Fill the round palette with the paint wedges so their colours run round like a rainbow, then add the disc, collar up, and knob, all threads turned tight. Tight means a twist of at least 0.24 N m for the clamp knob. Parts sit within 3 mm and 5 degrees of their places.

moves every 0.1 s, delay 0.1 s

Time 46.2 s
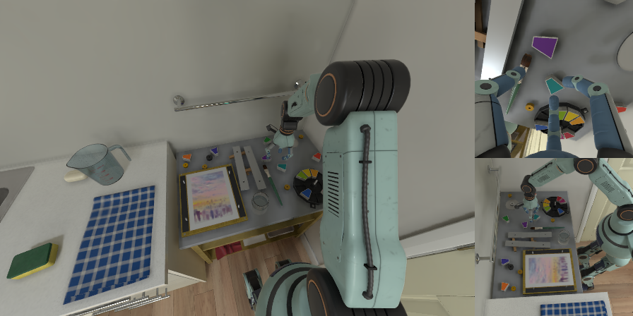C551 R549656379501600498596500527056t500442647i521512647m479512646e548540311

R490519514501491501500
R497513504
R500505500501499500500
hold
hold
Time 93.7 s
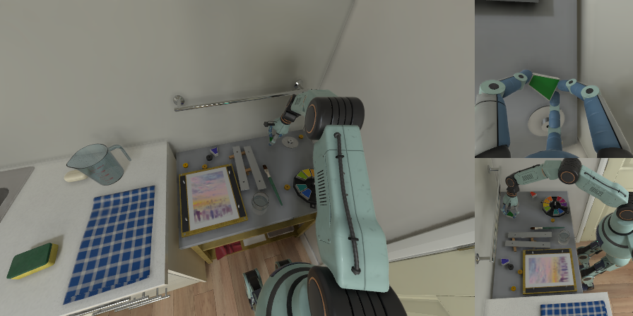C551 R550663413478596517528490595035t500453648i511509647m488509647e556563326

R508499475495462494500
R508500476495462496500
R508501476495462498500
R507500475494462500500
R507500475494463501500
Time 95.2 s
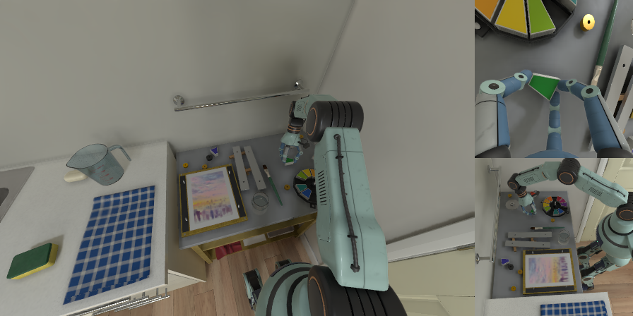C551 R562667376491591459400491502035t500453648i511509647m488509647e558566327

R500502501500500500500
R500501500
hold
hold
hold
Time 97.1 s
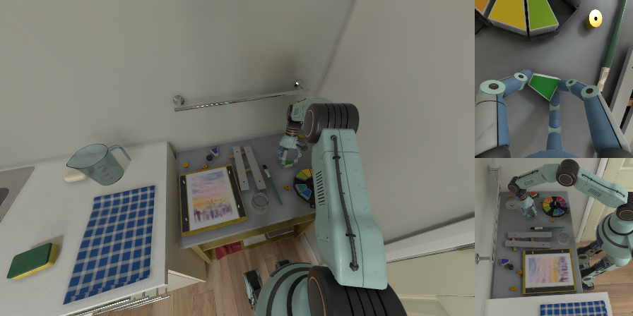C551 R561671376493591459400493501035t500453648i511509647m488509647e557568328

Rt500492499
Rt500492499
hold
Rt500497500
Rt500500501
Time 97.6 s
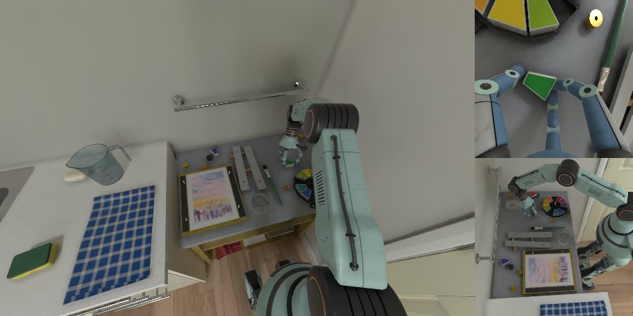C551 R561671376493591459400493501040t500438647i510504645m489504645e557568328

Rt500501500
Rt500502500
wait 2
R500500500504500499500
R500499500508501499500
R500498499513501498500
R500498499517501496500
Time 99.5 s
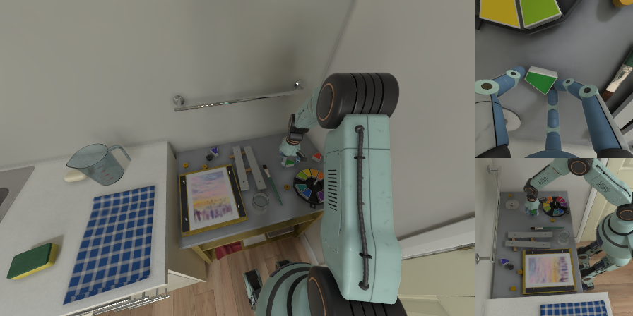C551 R561670376500600500400500503038t500441647i510504645m490504645e554545316

Rt500509499
Rt500509499
hold
Rt500507500
Rt500506500
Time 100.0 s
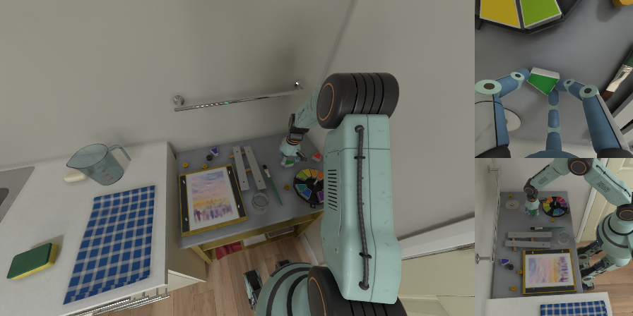C551 R561670376500600500400500503033t500449647i510506645m490506645e554545316

Rm500497500
Ri500497500
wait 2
R500494500
R500485499
R502474494500503500500
R504468485500506501500
R508476470500508502500
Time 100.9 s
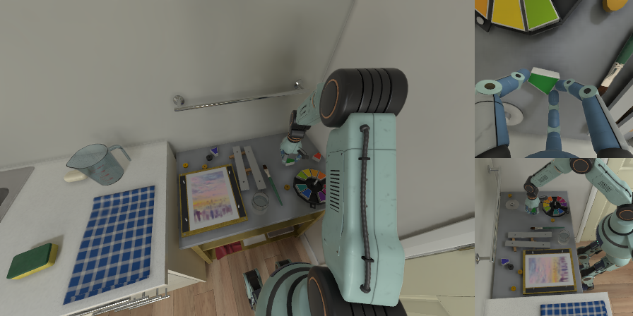C551 R562664375500600500400500505033t500449647i510506646m489506646e554541312

R512488455500510502500
R514497450500511501500
R512502453500510501500
R508507467499507501500
R505511482
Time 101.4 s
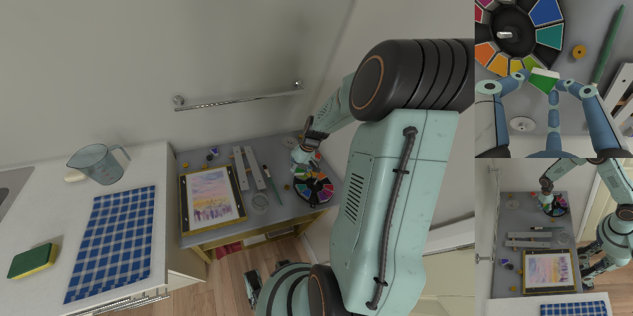C551 R567657356498600501402497521033t500449647i510506646m490506646e556528299

R503510492499501500500
R501507498
hold
R499502500
hold
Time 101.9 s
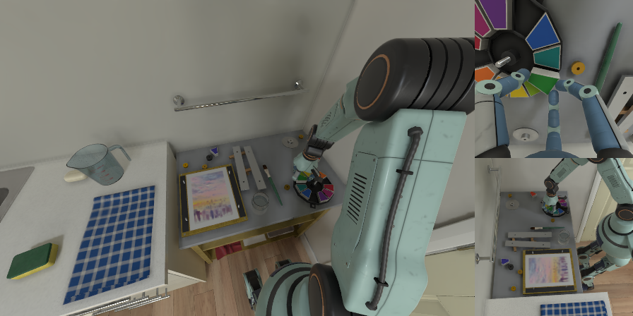C551 R569662348497600501403497525033t500449647i510506646m490506646e557528299

hold
hold
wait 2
R501504500
R501507500501501501500
R500507500
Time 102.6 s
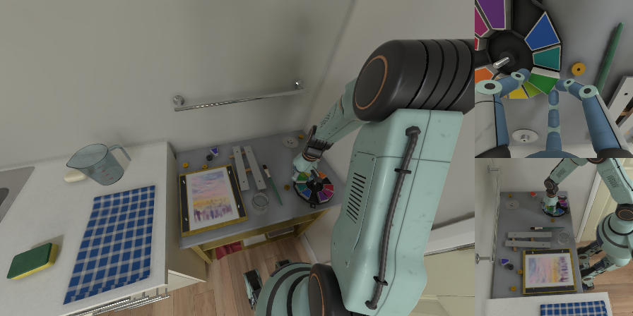C551 R569663348497600501403497525033t500449647i510506646m490506646e557529300

R500506500
R500506500
R500506500
R500505500
R500504500
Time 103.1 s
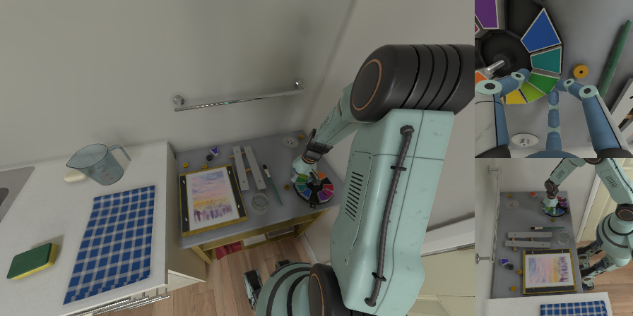C551 R569667348496600501404496526033t500449647i510506646m490506646e558531302

R500503500
R500502500
hold
hold
Rt500492500i502501500m498501500
hold
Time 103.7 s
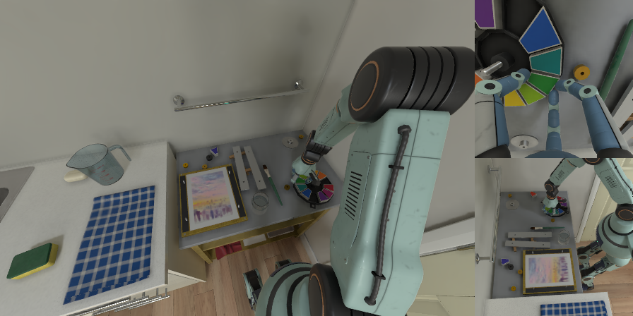C551 R569668348496600501404496526033t500449647i510506646m489506646e558531303

Rt500492500
Rt500495500i502501500m498501500
Rt500499500i502501500m498501500
Rt500501500i502501500m498501500
Ri502501500m498502500
Ri502501500m498502500
Rt500501500i502501500m498502500
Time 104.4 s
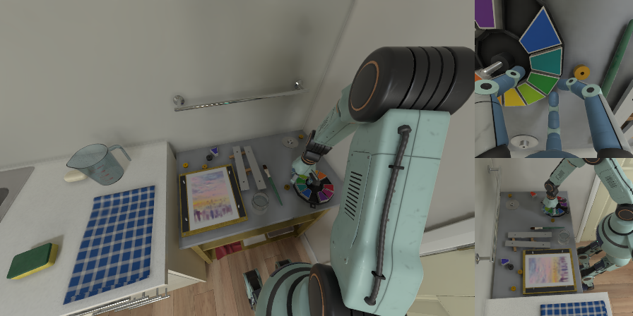C551 R569668348496600501404496526044t500441647i513508646m486508646e558531303

Ri502501500m497501500
Ri502502500m497501500
Ri503502500m497502500
Ri503502500m497502501
Ri503502501m496502501
Ri504502501
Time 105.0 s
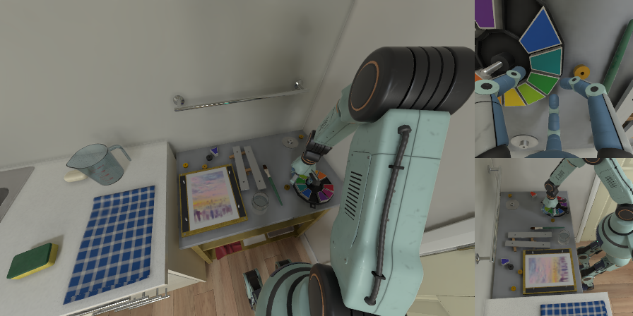C551 R569668348496600501404496526050t500442647i517510646m482511646e558531303

Rm498501500
Rm499501500
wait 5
R501492500500499500500
R502485502500497499500
R509484510498489496500
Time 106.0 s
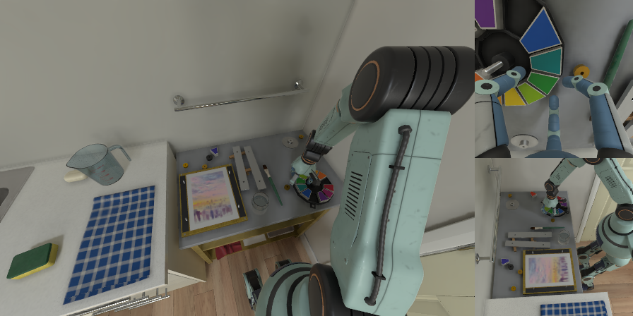C551 R569666348496600501403496526055t500442647i521512647m479512647e558531302

R517487519496479492500
R523492527494473489500
R526497530493470488500
R528499531491469488500
R528500531490470489500
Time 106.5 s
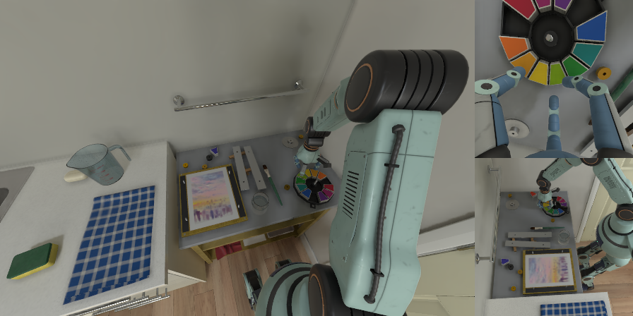C551 R579661359511599495402511486055t500442647i521512647m479512647e558534305

R528500532488470490500
R528501531487470490500
R527503530486471491500
R524504527486474492500
R518508520490481494500
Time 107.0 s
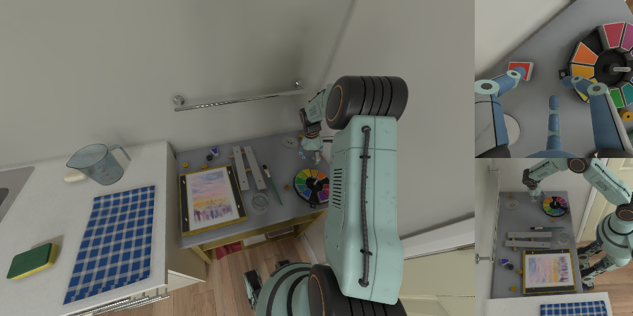C551 R595661376534593485427516433055t500442647i521512647m479512647e560549318

R511510512494489496500
R505507505497495498500
R501503502
hold
hold
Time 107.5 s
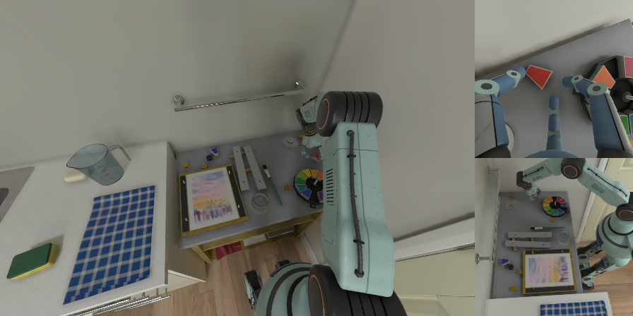C551 R600664382543588482443511419055t500442647i521512647m479512647e560558323

Rt500498500i498499501m502499501
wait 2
Ri498499501m502499501
Ri497498500m502499500
Rm503498500
Ri496498499m503498500
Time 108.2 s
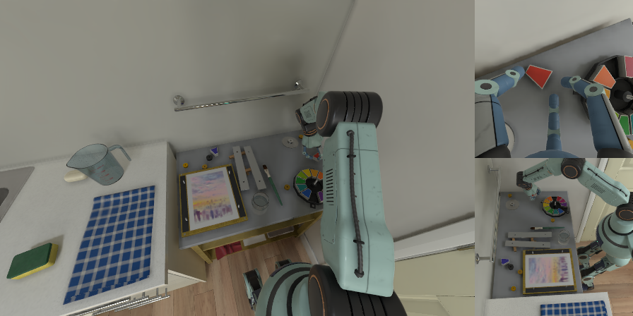C551 R600664382543588482443511419053t500440647i518511648m481511648e560558323

Ri496498499m503498500
Ri496498499m504498499
Ri496498499m504498499
Rm504498499
hold
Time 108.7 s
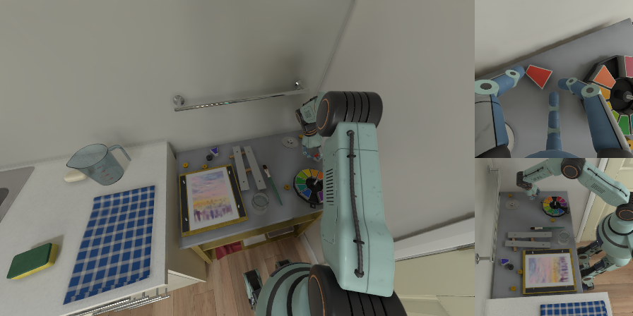C551 R600664382543588482443511419045t500440647i513508647m486508647e560558323

hold
R503502501
R505505502
R506507502
R506508502
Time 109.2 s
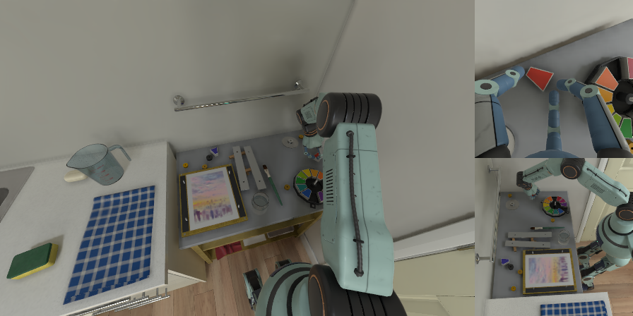C551 R602665382543588482443511419042t500440647i512507647m488507647e561559324

R504509502
R502509501
R501508500
R501506500
R500504500
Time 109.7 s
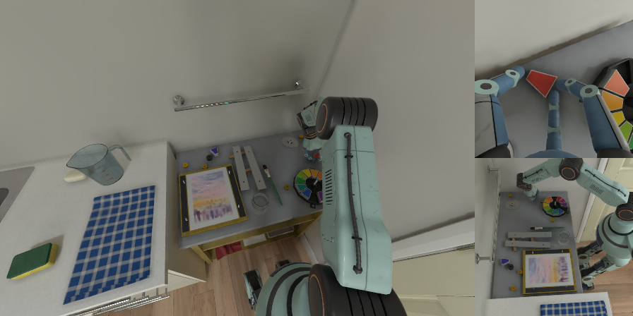C551 R603670383543588482443511419042t500440647i512507647m488507647e562563325

R500502500
hold
hold
Rt500509500
hold
Rt500509500
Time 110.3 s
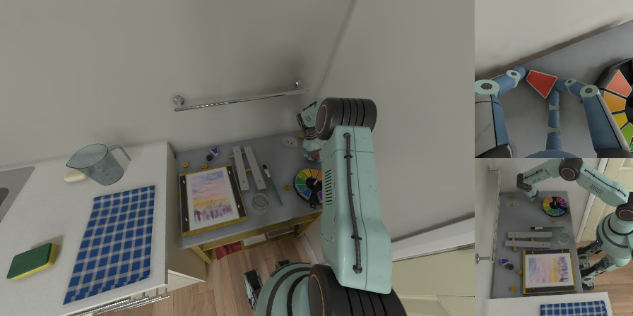C551 R603671383543588482443511419039t500444647i512507647m488507647e562563325

Rt500509500
Rt500509500
Rt500509499
Rt500509499m499498499
Rt500510499i501497500m499496499
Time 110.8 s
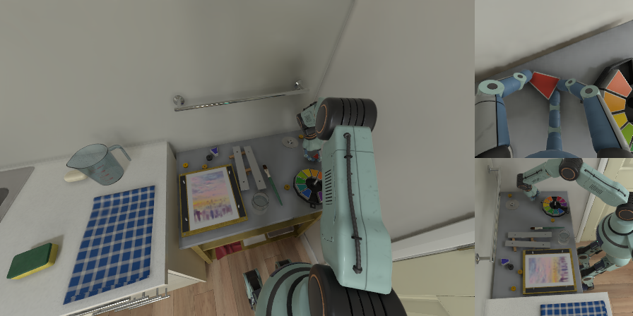C551 R603671383543588482443512419034t500453647i512508647m489509647e562563325

Rt500510499i501496499
Rm500495499
Ri500495498m501495498
hold
R500500500
R500494500500501500500
R500489500501504501500
R500487500502512502500i500500501m500499501
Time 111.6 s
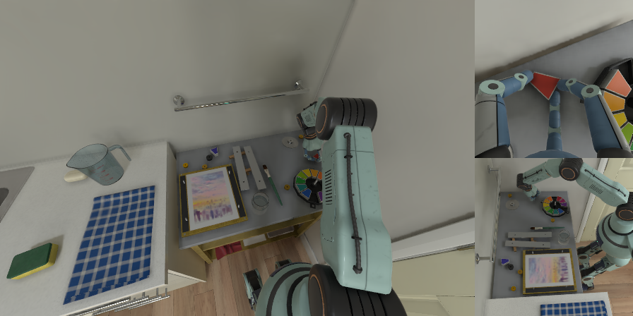C551 R603670383543588482443512419031t500457647i512506646m488507646e562563325

R499488500503521504500t500506499i498501501m501500501
R497489500503527504500i497502500
R495491499502529504500t500506499i499501500
R492494498500530503500t500506498m502496499
R491496498499531502500t500507498m502494498
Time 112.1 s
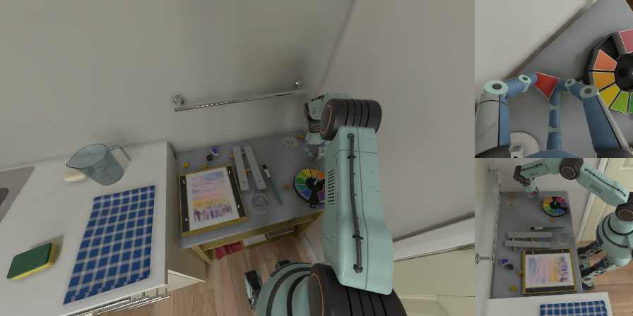C551 R602664382529592472416511447028t500462646i510507646m488509647e566564325

R490499497498530501500
R490500497497530500500
R490502497496529499500
R492504497495527499500i501500500m500496498
R494508498495520499500m500495498
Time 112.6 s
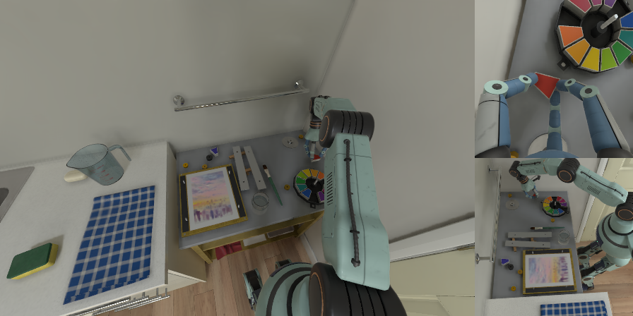C551 R596663380509590458400510501028t500462646i511507646m488509647e570575328

R497511499497512500500
R498509499499505500500m503494498
R500506500m502494498
R500504500500500500500
hold
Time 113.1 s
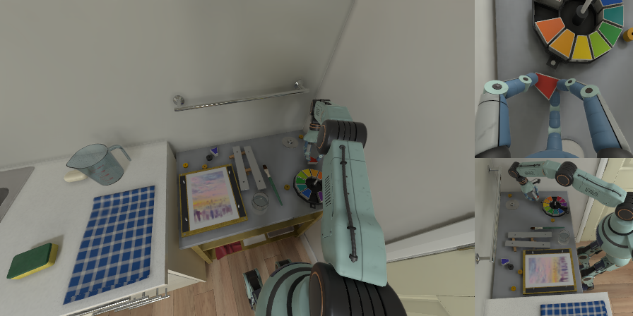C551 R594667380500588453403511521028t500463646i512507646m487510647e572583330

hold
R500500500
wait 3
Rt500492501m501495500
hold
Rm500495500
Rt500492500m501498499
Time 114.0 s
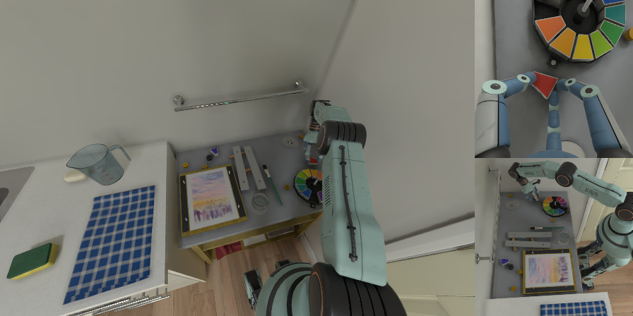C551 R594667380500588453403511521030t500460646i512507646m487508647e572584330

Rt500492500m501501500
Rt500492500
Rt500492500m500502500
Rt500493500
Rt500494500
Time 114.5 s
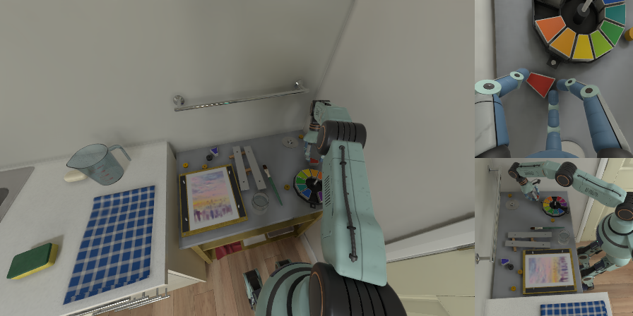C551 R594667380500588453403511521037t500447647i512507646m489506647e572584330

Rt500496500
hold
hold
R500501500502500500500t500499500
R500502500506500500500
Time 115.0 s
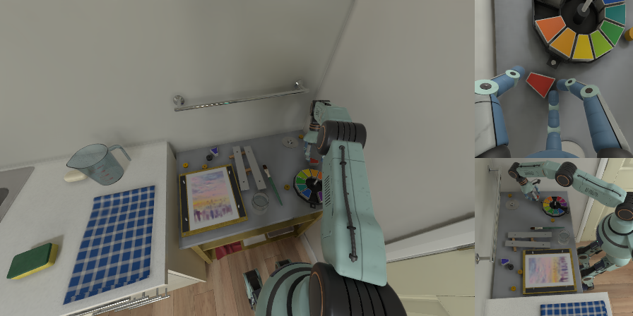C551 R594668380500588453403511521042t500440647i512507646m488506647e572584330

R500502499511501500500
R500502498515501499500
R500502498518501499500
R500502499519501500500
R501502499519501500500
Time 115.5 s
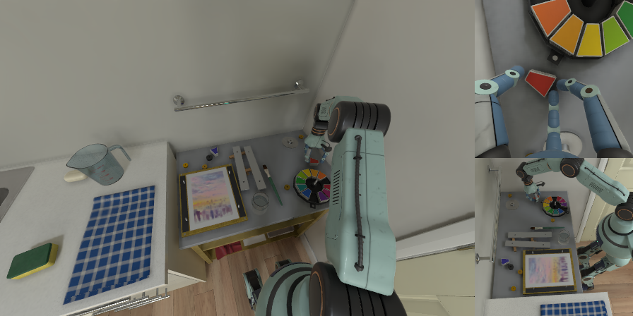C551 R594669380500597476403506524042t500440647i512507646m488506647e571566325

R501501500517501500500
R500501500513501500500
R500501500508501500500
hold
R500500500501500500500
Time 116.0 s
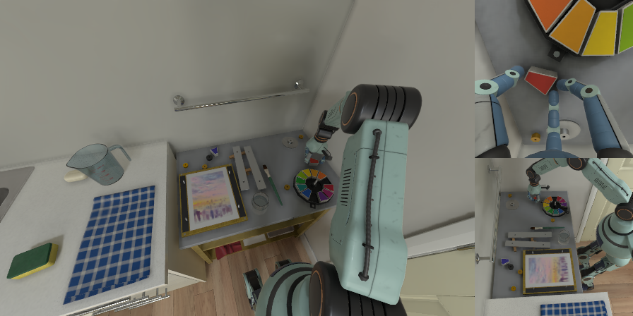C551 R594670380500600500404500527042t500440647i512507646m488506647e571552318

R500500500
hold
Rt500509500
hold
Rt500509500
Rt500509500
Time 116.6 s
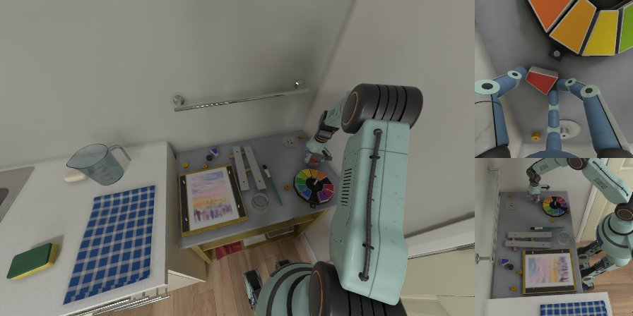C551 R594670380500600500404500527038t500446647i512507646m488506647e571552318

Rt500509499
Rt500509499i500499500
Rt500510499i500498500m500498500
Rt500510499i500496500m500496500
Ri500495500m500495500
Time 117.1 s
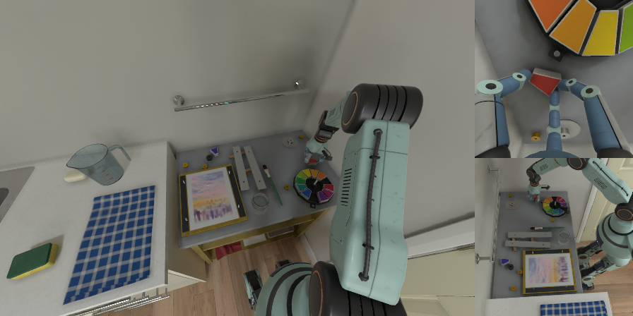C551 R594670380500600500404500527035t500452647i512509647m488509647e571552318

Ri499495500m502494499
Ri499494499m502494498
hold
hold
R500492500
R500483500500503500500
